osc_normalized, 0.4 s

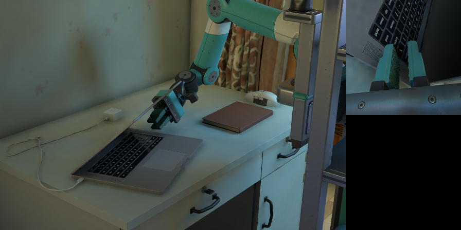R 655 63 48, -8 90 -42, 23 43 87, 15. Camera -383 1295 690, 58 -73 -36, -78 -62 1

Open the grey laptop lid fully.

[0.132, 0.061, -0.057, -0.022, -0.001, 0.006, 0.55]
